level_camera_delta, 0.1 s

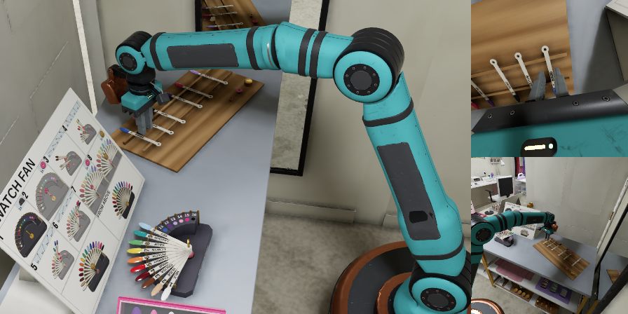R -211 908 1144, 0 100 0, -51 0 -86, 18. Camera 1729, 2 66 75, 100 -3 0

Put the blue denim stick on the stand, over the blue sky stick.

R502505499
